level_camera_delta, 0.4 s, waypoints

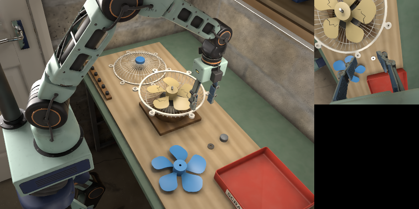R 199 712 747, 0 100 0, 88 0 47, 66. Base. Camera 913, 4 70 71, 100 -5 0

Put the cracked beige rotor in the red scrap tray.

R401512614500500500500 B500500500
